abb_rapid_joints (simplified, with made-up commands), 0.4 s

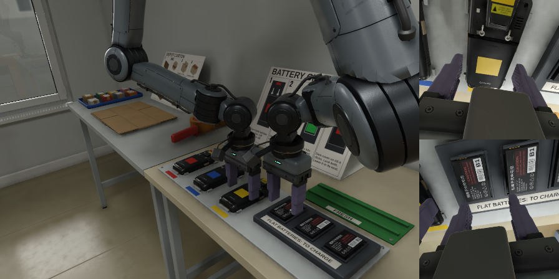R joints 6 31 -60 105 -65 -68 116, 189 -107 73, 0 0 -100, 18 -98 0, 57. L joints -16 17 -54 99 11 -76 56, 163 40 38, -1 0 -100, 18 -98 0, 76. Torso joints 653. Base. Camera -183 -577 489, 36 85 -40, 90 -42 -8
T_ROB_R: MoveAbsJ [5.6,31.0,-60.4,105.1,-65.0,-68.0,116.1], v10, fine, tool0;
T_ROB_R: g_MoveTo 57.2;
T_ROB_L: MoveAbsJ [-15.7,16.7,-54.3,98.8,10.8,-76.2,55.8], v10, fine, tool0;
T_ROB_L: g_MoveTo 76.2;
Set_torso [652.9];
Set_base [0.0,0.0,0.0];

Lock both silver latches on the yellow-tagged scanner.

T_ROB_R: MoveAbsJ [5.7,30.9,-60.3,105.0,-65.1,-68.1,116.1], v10, fine, tool0;
T_ROB_L: MoveAbsJ [-20.2,1.2,-29.7,94.4,-3.0,-87.0,43.3], v300, fine, tool0;
T_ROB_L: g_MoveTo 36.2;
Set_base [0.0,0.1,0.0];
